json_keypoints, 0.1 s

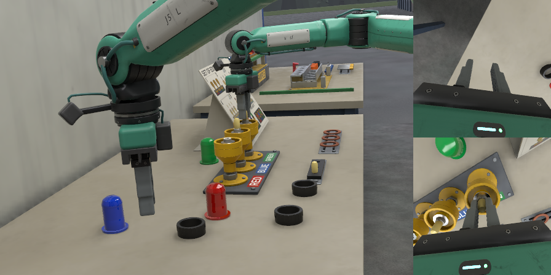R 636 -415 142, 0 0 -100, -32 -95 0, 14. L 603 405 182, 0 1 -100, 36 -93 -1, 34. Base. Camera 297 1076 442, 29 -93 -23, -96 -28 -8
{"right": {"points": [636.5, -415.0, 262.0, 641.5, -399.3, 141.9, 630.6, -431.7, 142.1]}, "left": {"points": [603.3, 404.5, 301.8, 612.8, 379.9, 181.6, 593.4, 430.5, 181.9]}, "base": [0.0, 0.0, 0.000]}

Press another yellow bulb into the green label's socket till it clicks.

{"right": {"points": [636.4, -415.3, 261.9, 644.6, -390.0, 141.8, 627.4, -441.4, 142.0]}, "left": {"points": [603.3, 404.7, 301.5, 612.9, 379.9, 181.3, 593.5, 430.5, 181.6]}, "base": [0.0, -0.1, 0.000]}
